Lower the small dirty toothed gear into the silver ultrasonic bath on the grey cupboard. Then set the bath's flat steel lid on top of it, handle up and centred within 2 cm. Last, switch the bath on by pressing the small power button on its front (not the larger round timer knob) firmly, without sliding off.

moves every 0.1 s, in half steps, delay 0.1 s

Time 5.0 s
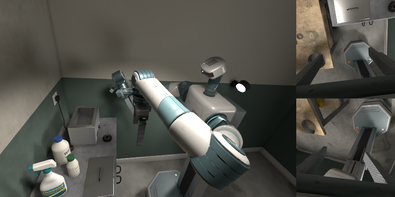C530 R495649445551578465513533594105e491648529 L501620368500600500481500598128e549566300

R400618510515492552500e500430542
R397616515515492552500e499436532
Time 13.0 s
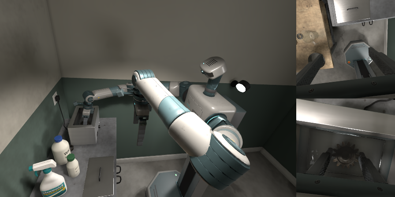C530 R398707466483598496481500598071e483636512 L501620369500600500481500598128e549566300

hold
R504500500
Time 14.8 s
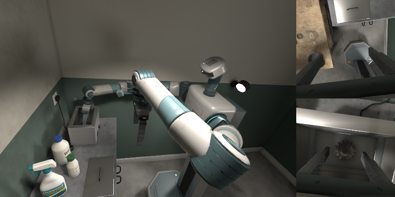C530 R399693466483598497483501599090e483630514 L501620369500600500481500598128e549566300

R531388468497520498500
R546422448495530497500
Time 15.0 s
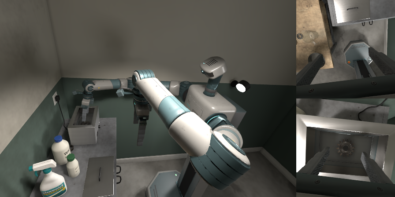C530 R399681466483598497486501599090e482625515 L501620369500600500481500598128e549566300

R553454432493540496500
R561480420491544495500
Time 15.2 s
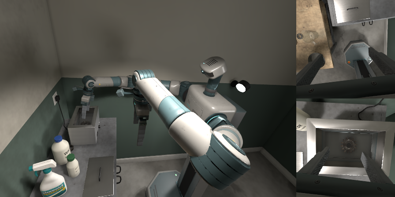C530 R402674462483599497494502600090e482621515 L501620369500600500481500598128e549566300

R565492413491548495500
R567498410490548494500
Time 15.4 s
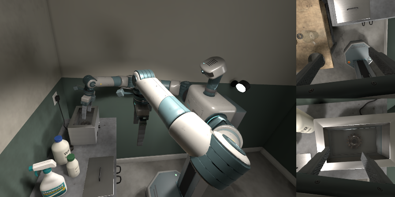C530 R407672456484599496506505600090e481621513 L501620368500600500481500598128e549566300

R568500408490550494500
R568502408490548494500
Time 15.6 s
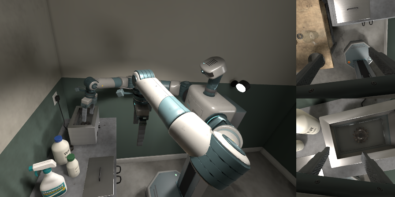C530 R412671448485599496519507598090e481622511 L501620368500600500481500598128e549566300

R566504407491548492500
R565508408492548493500e497526444
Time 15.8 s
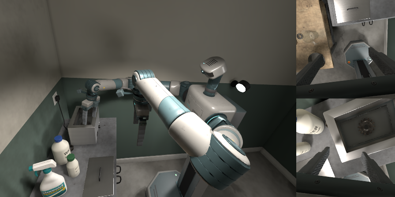C530 R419672439486599495536509593090e480624506 L501620368500600500481500598128e549566300

R564514406491550495500
R562520406491550495500
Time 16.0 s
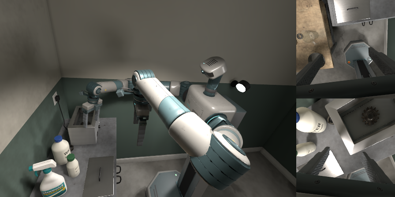C530 R423672433487599495545510588090e480625504 L501620368500600500481500598128e549566300

R557524406491550495500
R558532402490548494500
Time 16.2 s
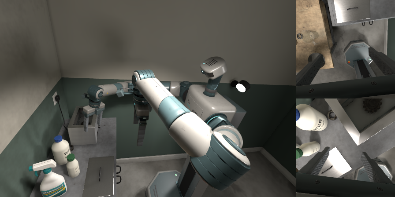C530 R427674426488599495558512581090e480627500 L501620368500600500481500598128e549566300

R557540399490548494500
R557550394489548495500
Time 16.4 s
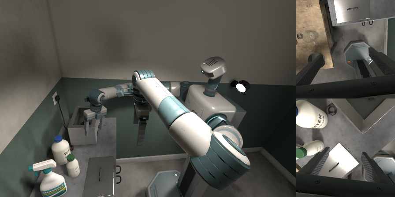C530 R432676418489599494569512572090e480629494 L501620368500600500481500598128e549566300

R557556392490550497500
R556566389491550495500
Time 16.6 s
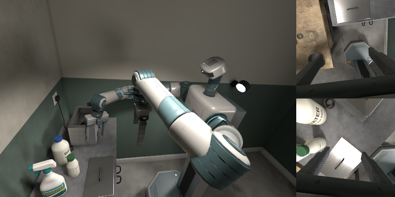C530 R436680409489599493578513561090e480632489 L501620368500600500481500598128e549566300

R551572388491548495500e522554406
R548578391491546495500e528556404
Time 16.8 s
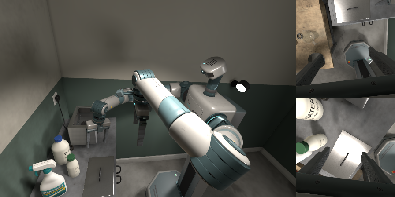C530 R441685400489599492586513549090e482636482 L501620368500600500481500598128e549566300

R542576399490544497500e529554410
R534564418492536498500
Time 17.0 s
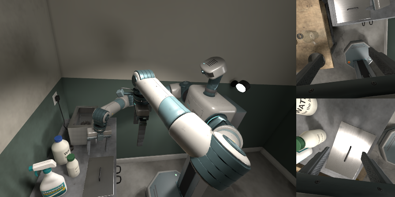C530 R445693389490599491593512534090e485643471 L501620368500600500481500598128e549566300

R526550438494528499500
R517528464
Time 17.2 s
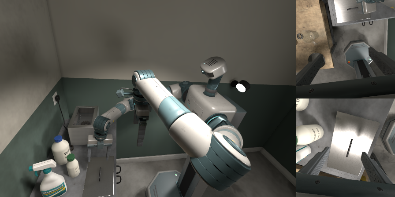C530 R448699382490599490596512524090e487646466 L501620368500600500481500598128e549566300

hold
R505502496
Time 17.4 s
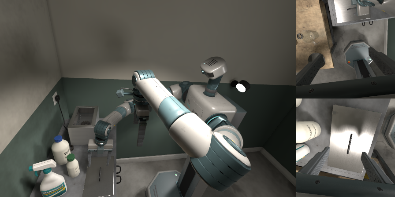C530 R449702378490599490597512520090e488647464 L501620368500600500481500598128e549566300

hold
hold
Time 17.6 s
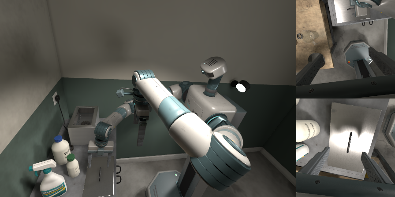C530 R450702378490599490597512519090e488647464 L501620368500600500481500598128e549566300

hold
hold
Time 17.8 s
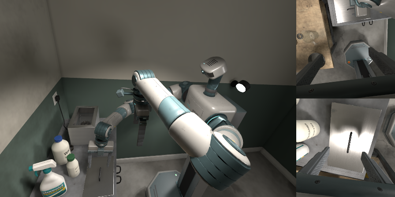C530 R450702378490599490597512519090e488647464 L501620368500600500481500598128e549566300

hold
hold
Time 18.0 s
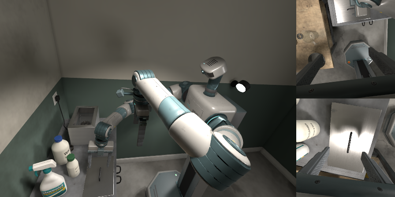C530 R450702378490599490597512519090e488647464 L501620368500600500481500598128e549566300

R501498505
hold
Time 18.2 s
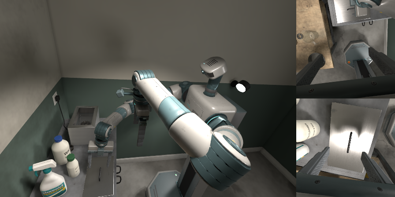C530 R450702378490599490597512519090e488647464 L501620368500600500481500598128e549566300

hold
hold
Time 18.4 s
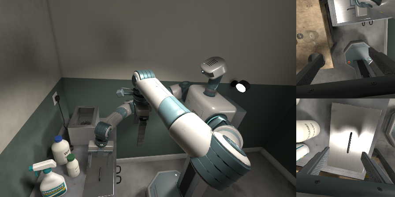C530 R449702378490599490597512519090e488647464 L501620368500600500481500598128e549566300

R502498501
hold
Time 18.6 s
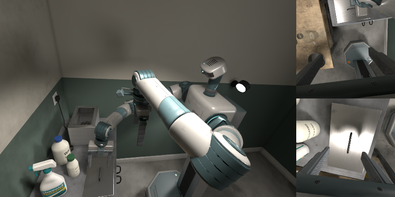C530 R449702378490599489597512519090e488647464 L501620368500600500481500598128e549566300

R502510501500502500460
R501530503500502500460
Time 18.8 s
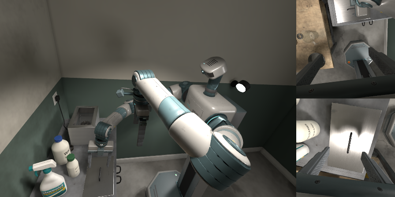C530 R449702378490599490597512519090e488647464 L501620368500600500481500598128e549566300

R502554504500502500460
R501574505498500499480
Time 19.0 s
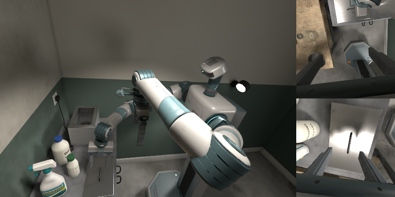C530 R449704378490599490597512519060e488648464 L501620368500600500481500598128e549566300

R502580504
R501572503497500501500
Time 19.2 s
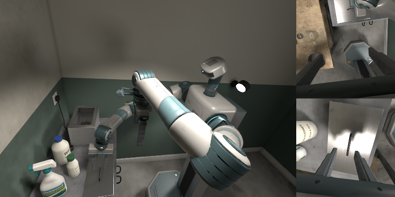C530 R449709378490599490598512518040e489650464 L501620368500600500481500598128e549566300

R501558503
R501548503
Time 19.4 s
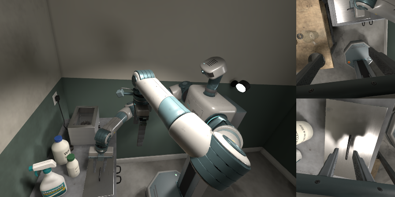C530 R449716378490599489598512519040e490653464 L501620368500600500481500598128e549566300

R502536504
hold
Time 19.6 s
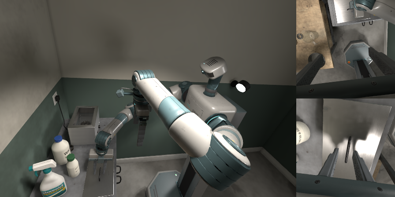C530 R449721378490599489598512518040e491656464 L501620368500600500481500598128e549566300

hold
hold
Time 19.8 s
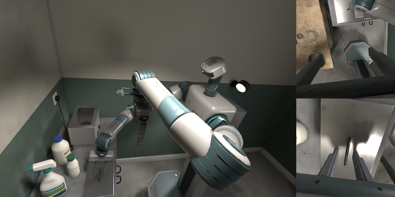C530 R449723378490599489598512518040e491657464 L501620368500600500481500598128e549566300

hold
hold
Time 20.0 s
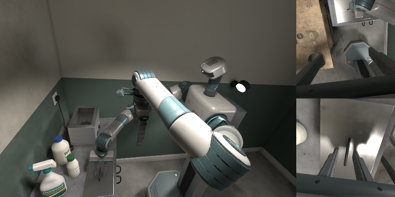C530 R449723379490599489598512518040e491657464 L501620368500600500481500598128e549566300

R502498501500500500460
hold
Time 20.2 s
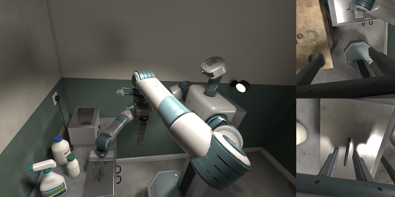C530 R449723379490599489598512518040e491657464 L501620368500600500481500598128e549566300

hold
hold
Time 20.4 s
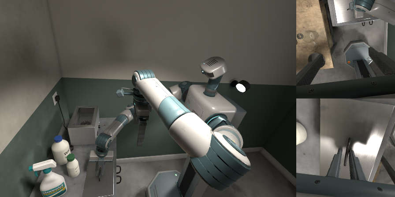C530 R449723378490599489598512518007e491657464 L501620368500600500481500598128e549566300

hold
hold
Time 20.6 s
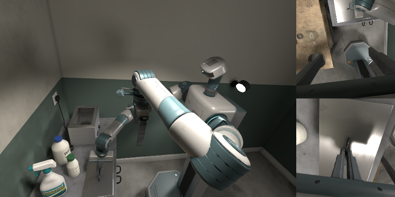C530 R449723378490599489598512518007e491657464 L501620368500600500481500598128e549566300

R503484507
R503460511
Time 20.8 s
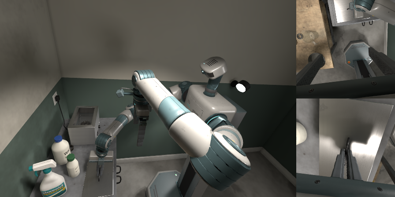C530 R449723378490599489598512518007e491657464 L501620368500600500481500598128e549566300

R501426517e486474512
R500394523e480460518
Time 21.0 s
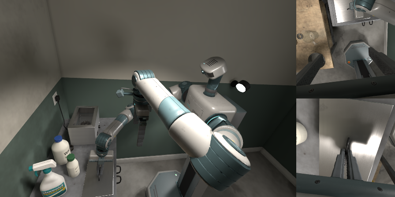C530 R449722379490599489598512518007e491656465 L501620368500600500481500598128e549566300

R501372529
R499360532
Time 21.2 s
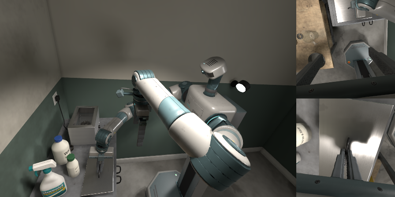C530 R449714380490599489598512518007e489653467 L501620368500600500481500598128e549566300

R498356534
R497354536
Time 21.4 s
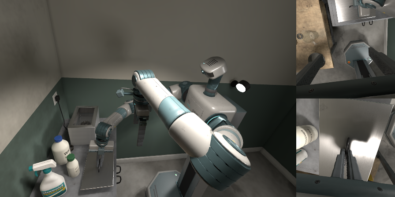C530 R449703383490599489598512518007e487649469 L501620368500600500481500598128e549566300

R491358546
R484366558
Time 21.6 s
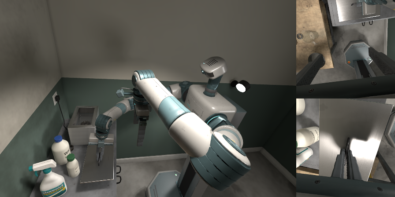C530 R448692385490599489598512518007e485643471 L501620368500600500481500598128e549566300

R469382577e477420554
R454404594e479428565
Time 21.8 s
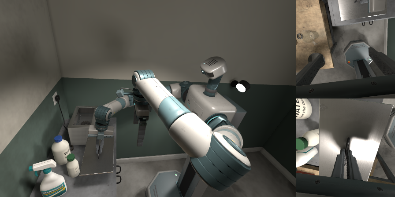C530 R447678391490599489598512518007e482634476 L501620368500600500481500598128e549566300

R442430610
R434456617
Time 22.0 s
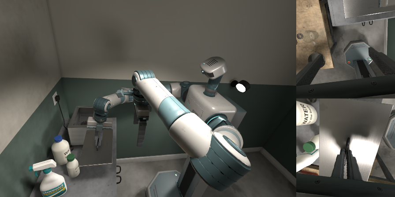C530 R444672396490599489598512518007e481630480 L501620368500600500481500598128e549566300

R428478622
R425494623
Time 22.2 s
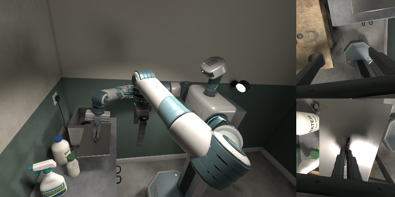C530 R438668405490599489598512518007e480627486 L501620368500600500481500598128e549566300

R422500624502500501500
R422504624
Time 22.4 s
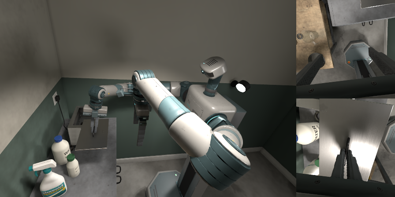C530 R432668415490599489598512519007e480626493 L501620368500600500481500598128e549566300

R422504624
R422506624
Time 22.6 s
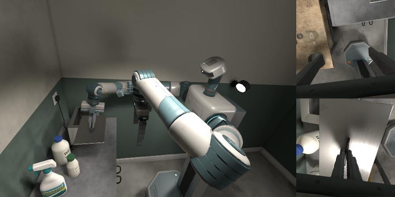C530 R425668425490599489598512519007e480625499 L501620368500600500481500598128e549566300

R421506625
R421506625
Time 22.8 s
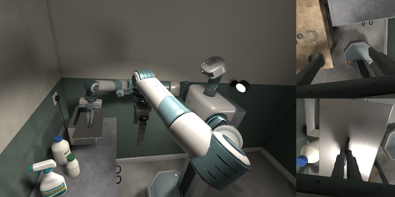C530 R419669434490599489598512519007e480624504 L501620368500600500481500598128e549566300

R425506623
R426504619
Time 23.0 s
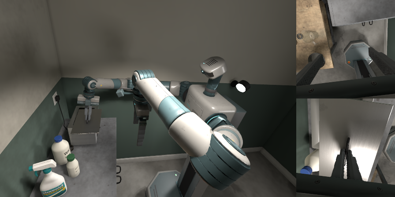C530 R412669444490599489598512519007e481623507 L501620368500600500481500598128e549566300

R436504606
R448502585
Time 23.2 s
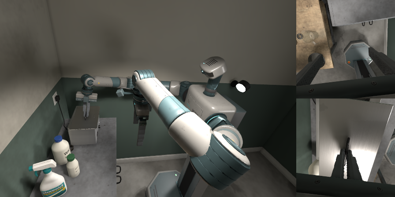C530 R406670454490599489598512519007e481622510 L501620369500600500481500598128e549566300

R466500559
R483498532
